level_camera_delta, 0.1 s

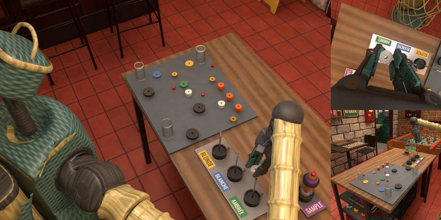R 223 1061 646, -29 95 -15, -45 0 89, 28. Base. Camera 2124, -6 76 65, 100 7 0

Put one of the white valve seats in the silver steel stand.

R503508492500501500492
